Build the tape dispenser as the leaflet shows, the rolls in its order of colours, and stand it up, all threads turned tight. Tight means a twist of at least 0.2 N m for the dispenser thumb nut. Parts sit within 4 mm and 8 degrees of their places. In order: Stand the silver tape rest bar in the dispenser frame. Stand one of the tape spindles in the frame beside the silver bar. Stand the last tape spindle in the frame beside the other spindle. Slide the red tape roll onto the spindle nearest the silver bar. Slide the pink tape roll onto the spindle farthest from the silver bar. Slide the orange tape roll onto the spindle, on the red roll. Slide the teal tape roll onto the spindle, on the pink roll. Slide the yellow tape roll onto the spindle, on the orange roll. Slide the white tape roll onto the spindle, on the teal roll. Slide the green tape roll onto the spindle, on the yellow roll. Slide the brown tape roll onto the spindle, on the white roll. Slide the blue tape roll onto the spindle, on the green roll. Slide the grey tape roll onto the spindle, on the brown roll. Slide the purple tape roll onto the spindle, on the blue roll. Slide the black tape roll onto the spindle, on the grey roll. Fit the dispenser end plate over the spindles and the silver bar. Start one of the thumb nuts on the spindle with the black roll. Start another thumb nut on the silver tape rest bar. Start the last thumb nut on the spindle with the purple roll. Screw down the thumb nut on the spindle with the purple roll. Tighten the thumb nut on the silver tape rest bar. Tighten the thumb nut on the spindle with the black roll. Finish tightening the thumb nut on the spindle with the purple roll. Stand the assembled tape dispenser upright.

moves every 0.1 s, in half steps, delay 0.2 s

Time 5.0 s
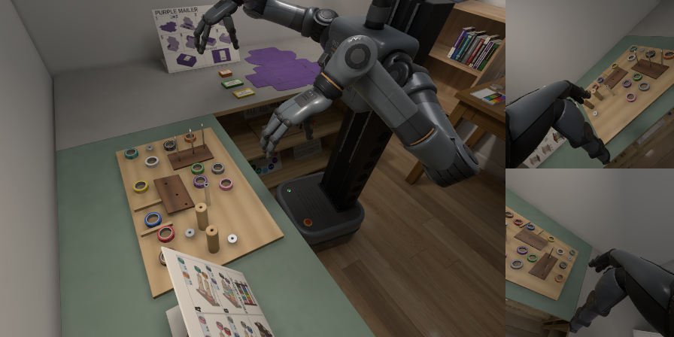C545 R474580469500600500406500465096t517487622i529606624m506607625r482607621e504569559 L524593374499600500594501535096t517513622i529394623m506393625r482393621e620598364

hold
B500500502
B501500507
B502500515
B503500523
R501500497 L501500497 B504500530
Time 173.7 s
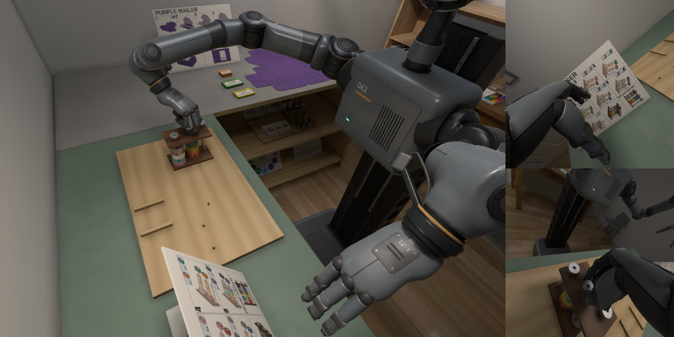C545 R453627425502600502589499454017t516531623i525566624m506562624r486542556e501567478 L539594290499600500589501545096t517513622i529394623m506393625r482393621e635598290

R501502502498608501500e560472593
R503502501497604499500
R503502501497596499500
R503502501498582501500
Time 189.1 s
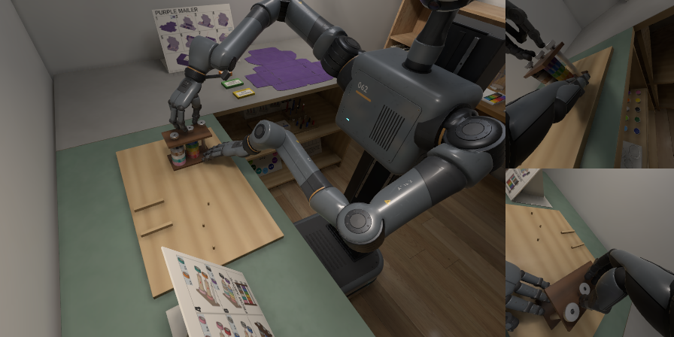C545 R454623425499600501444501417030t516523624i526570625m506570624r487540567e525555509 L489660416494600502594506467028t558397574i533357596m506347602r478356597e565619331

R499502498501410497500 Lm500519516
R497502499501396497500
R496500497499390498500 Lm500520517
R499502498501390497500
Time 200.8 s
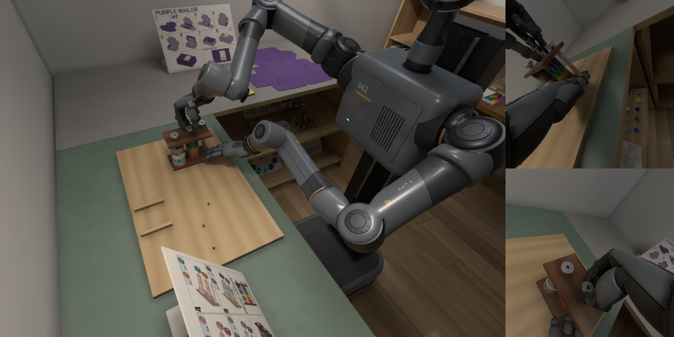C545 R453627425500600498424501565017t515528623i525563625m506560625r486542556e510557492 L489660416494600502594506467028t558397574i533357596m506347601r478356597e565619331

R496502497502598499500e476498425
R496500497502560499500
R497500499502522499500
hold
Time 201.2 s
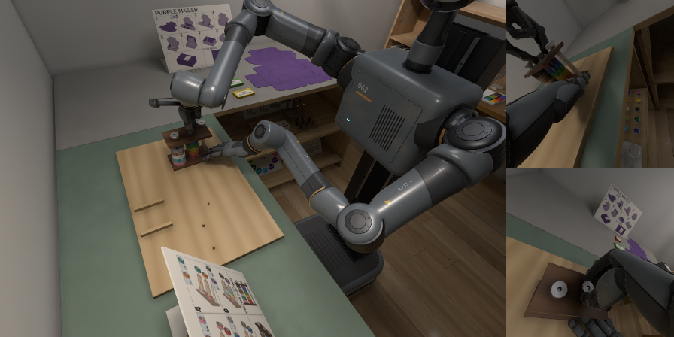C545 R454627425499600500488500599017t515528623i525563625m506560625r486542556e503557475 L489660416494600502594506467028t558397574i533357596m506347601r478356597e565619331

Rt504511497m500495498r500501500
Rt503506499i500496499m500497499
R496498500500498500500t501502500i500499500m500499500r500500501e501492497
R495496498500494500500t499500500i500501500m500501500r500499500e504486500
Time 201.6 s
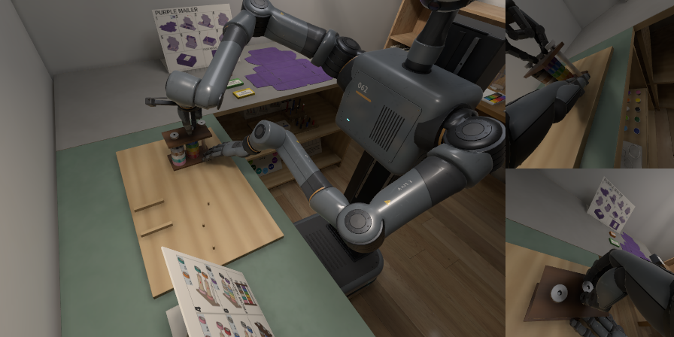C545 R454627425499600500492500600017t516528624i525563625m506560625r486543556e502557473 L489660416494600502594506467028t558397574i533357596m506347601r478356597e565619331

R496492497500488500500t499499500i500501500e507480501
R497486499500476500500t499498499i500502499m500501499e510480511
R497486499500452500500t500498500i500502500m500501499e515482530
R496492500500428500500t500495500i501505500m500506499r500500502
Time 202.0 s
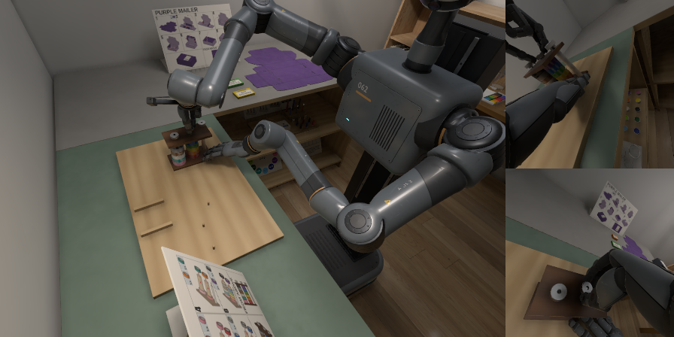C545 R453626424499600500485500599021t516527624i525565625m506563625r487542556e503554473 L489660416494600502594506467028t558397574i533357596m506347601r478356597e565619331

R498498501499408498500t501497500m500508500r500499505
R498502501500396500500m500506500r500499505
R498502501500392500500t501500500r500499505
R498502501500390500500r500499505
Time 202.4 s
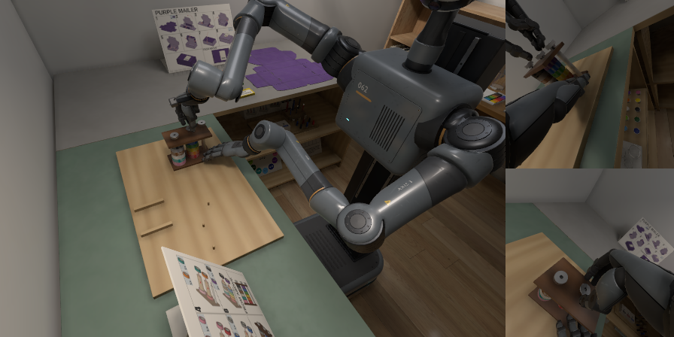C545 R453624424500600500432500574030t516523624i526569625m506569624r487541559e508552483 L489660416494600502594506467028t558397574i533357596m506347601r478356597e565619331

R498504501500390500500r500499505
R497504499497390499500
R497502499497398499500
R498502501498406501500
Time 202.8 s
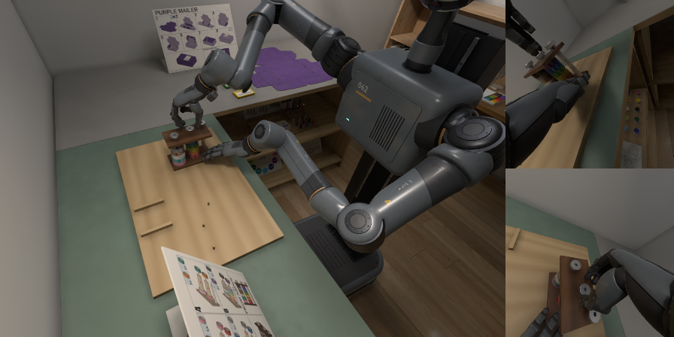C545 R454624424500600501400500499030t517523624i526570625m506570624r487540566e518555502 L489660416494600502594506467028t558397574i533357596m506347601r478356597e565619331

R496502502499412498500
R496502502499420498500
R496502500497426499500e496490493
R496502500499428498500
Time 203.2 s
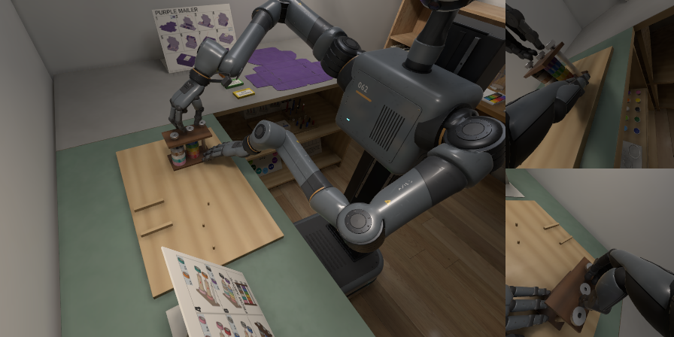C545 R454624424500600501425501434030t517523624i526570625m506570624r487540566e526556510 L489660416494600502594506467028t558397574i533357596m506347601r478356597e565619331

R496500500500428500500
R498502501500426500500e468514476
R497502499501416497500
R498504501501402497500
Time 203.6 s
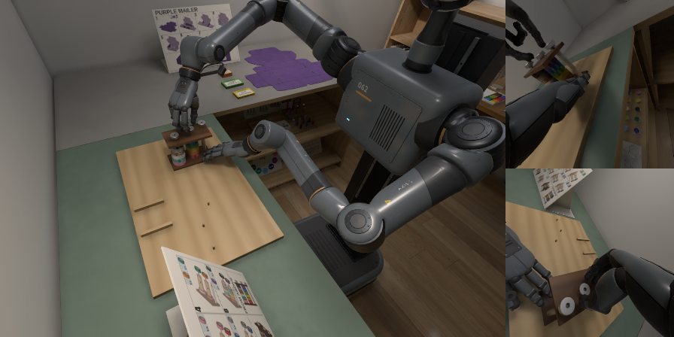C545 R454624425499600501470501405030t517523624i526570625m506570624r487540566e523555507 L489660416494600502594506467028t558397574i533357596m506347601r478356597e565619331

R497502499499392498500
R497502499501388497500
R497502499502390499500
R498504501502390499500
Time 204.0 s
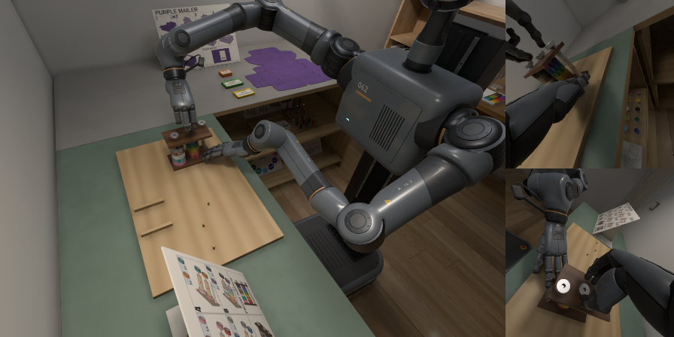C545 R454624425499600500543501410030t517523624i526570625m506570624r487540566e512560497 L489660416494600502594506467028t558397574i533357596m506347601r478356597e565619331

R497506504504388498500e462516405
R496506502504390500500
R497510499504410500500e482506433
R498520501504442498500
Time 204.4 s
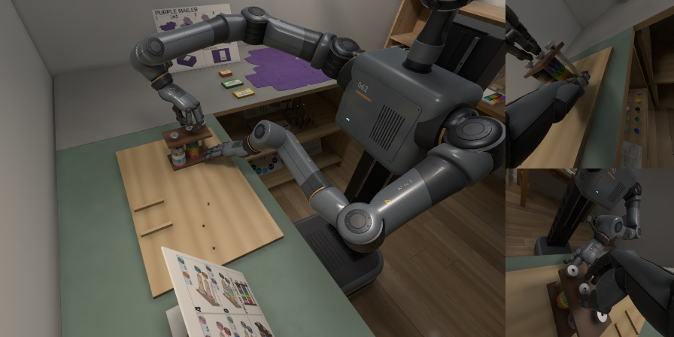C545 R454624425499600499596501472030t517523624i526570625m506570624r487540566e502565478 L489660416494600502594506467028t558397574i533357596m506347601r478356597e565619331

R497518504504470498500
hold
R496504502503498501500
hold
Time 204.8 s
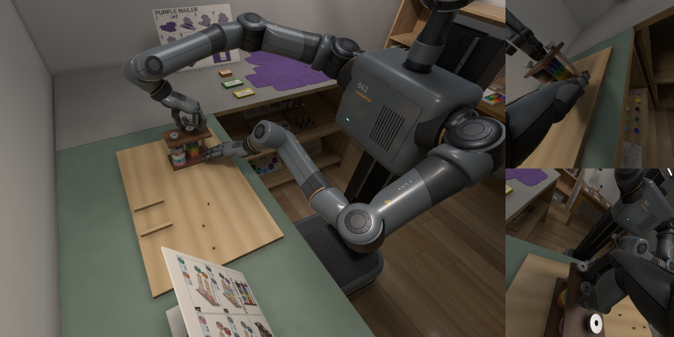C545 R454627425500600500599500510030t517523624i526570625m506570624r487540566e499567468 L489660416494600502594506467028t558397574i533357596m506347601r478356597e565619331

Rt500501500i500499500
R497502499500502500500t500505500i500495500m500495500
R497504499500504500500
R496504502500506500500t500505500i500495500m500495500
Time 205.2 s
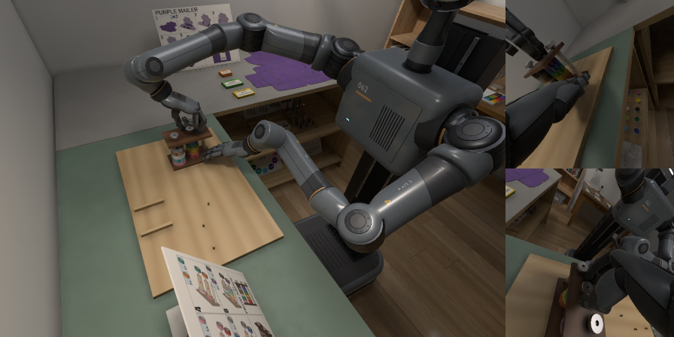C545 R454627425500600501599500510030t517523624i526569625m506570624r487540566e499567468 L489660416494600502594506467028t558397574i533357596m506347601r478356597e565619331

R496502502500510500500t500504500i500495500m500495500
R498502501500526500500t500499500i499495500m500495500
R497502499500548500500i500500499m500495500
R497502499498572501500t501503499i500498499m500500499
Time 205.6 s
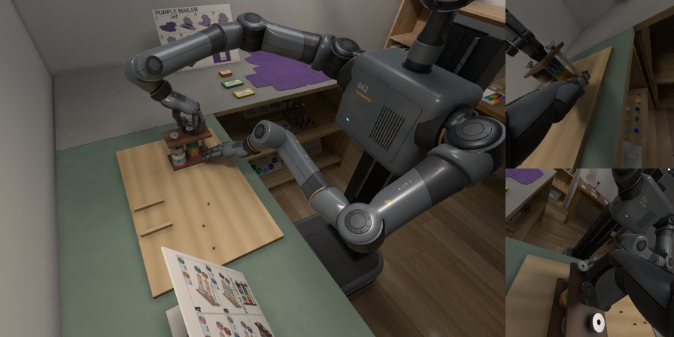C545 R454627425499600501600501503020t516528624i525564625m506563625r487540566e499567469 L489660416494600502594506467028t558397574i533357596m506347601r478356597e565619331

R497504499498596501500t501509499i500495499m500498499r500500499e521484570
R496502502500608500500t501513497i499492499m500496498r500500497
R498502501499612498500t502515496i499492498m500494498 Lm500517515
R498502501497610499500r500500497e553474590
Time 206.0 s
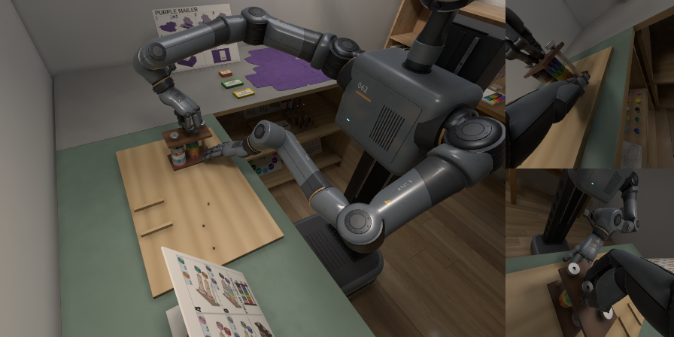C545 R454627425499600502584502446018t516528624i525564625m506562624r487540566e502565479 L489660416494600502594506467028t558397574i533357596m506347601r478356597e565619331

R498502501498606501500i499491497m500494498r500500497
R499502498498596501500r500500497
R499502498498584501500r500500497
R498502501498572501500
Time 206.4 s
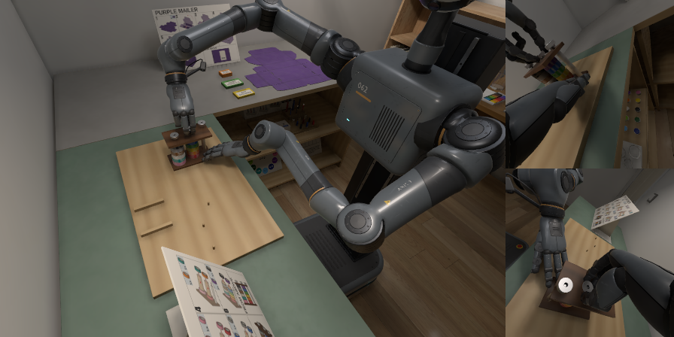C545 R453627425500600502518502402017t515529623i525563625m506561624r487540562e512560497 L489660416494600502594506467028t558397574i533357596m506347601r478356597e565619331

R500502500498564501500t503514497m500495498r500501497
R499502498500558500500
R499502498500556500500e521490516
R499504498498556501500t504515496r500501499
